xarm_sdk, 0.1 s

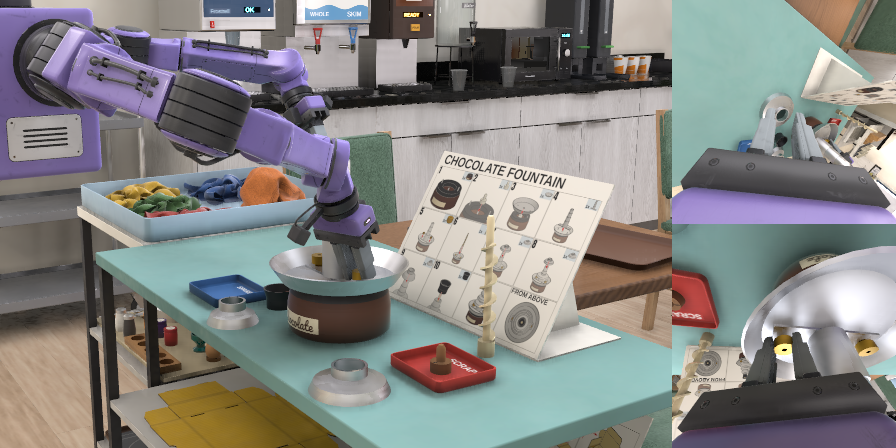R 491 -327 118, 39 13 -91, -34 94 -1, 25. L 684 111 229, 9 -53 -84, 15 -83 54, 26. Base. Camera -311 -1543 537, 52 83 -23, 85 -53 0
right.set_servo_cartesian([490.9, -327.3, 117.6, -179.5, 24.2, -159.7])
right.set_gripper_position(227)
left.set_servo_cartesian([683.9, 110.6, 229.2, 147.4, 0.3, 10.2])
left.set_gripper_position(233)
base.move(0.0, 0.0, 0.0)

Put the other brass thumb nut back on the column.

right.set_servo_cartesian([492.7, -325.8, 119.4, -180.2, 25.0, -167.0])
right.set_gripper_position(326)
left.set_servo_cartesian([684.2, 111.0, 228.9, 147.4, 0.3, 10.2])
